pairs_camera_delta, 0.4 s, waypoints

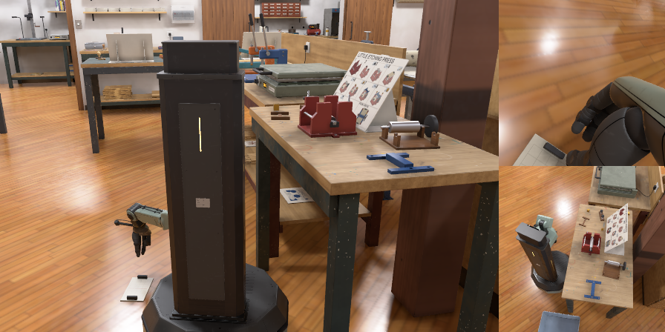R -560 441 2275, -1 100 7, 4 -7 100, 24, tips 19 35 149, 30 78 150, 8 77 149, -14 48 80. Base. Camera 1300, 0 -95 -32

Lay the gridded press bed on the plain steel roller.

position x=+4 y=+97 z=+31 rotation rx=+1.5 ry=+0.1 rz=+1.9 grip=+1 thumb thumb_x=+0 thumb_y=+0 thumb_z=+1 index index_x=+0 index_y=+0 index_z=-1 middle middle_x=+0 middle_y=+0 middle_z=+0 ring ring_x=+0 ring_y=+0 ring_z=+0 | base forward=+0 left=+0 turn_left=+0.0
